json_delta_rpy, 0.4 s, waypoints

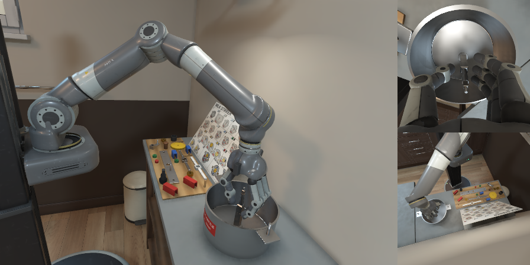R 476 -460 105, 0 -4 -100, 22 -97 4, 39, tips 0 -32 176, 30 30 178, 0 30 178, -30 30 178. Camera 24 -788 525, 58 73 -36, 80 -59 9

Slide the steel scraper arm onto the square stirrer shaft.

{"arm": {"position": {"x": 2.5, "y": 15.9, "z": 75.4}, "rotation": {"roll": 0.1, "pitch": 0.0, "yaw": 0.0}, "grip": 0.76, "thumb": {"thumb_x": 0.0, "thumb_y": -41.4, "thumb_z": 0.3}, "index": {"index_x": 0.0, "index_y": 42.4, "index_z": 0.3}, "middle": {"middle_x": 0.0, "middle_y": 41.1, "middle_z": 0.3}, "ring": {"ring_x": 0.0, "ring_y": 42.0, "ring_z": 0.3}}}
